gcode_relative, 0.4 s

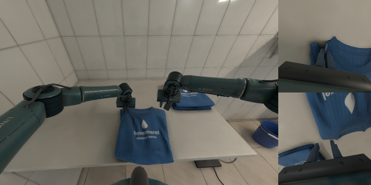R 538 -149 922, 31 -3 -95, 11 99 1, 36. L 588 83 825, 23 4 -97, 0 -100 -5, 5. Base. Head 0 36. Camera 117 0 1320, 81 0 -59, 0 -100 0

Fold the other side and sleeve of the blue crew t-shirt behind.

T2 G91 G1 X-0.2 Y-0.2 Z4.2 A-0.5 B0.0 C0.5 S2.8
